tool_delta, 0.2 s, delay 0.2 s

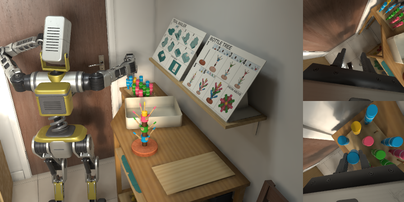R -160 913 2088, -1 96 29, 100 1 -2, 31. L -629 665 1774, 21 88 43, 90 0 -44, 46. Base. Camera 1047, 1 47 88, 100 -1 0

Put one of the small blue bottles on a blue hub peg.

R484462443520491496495 L500500500
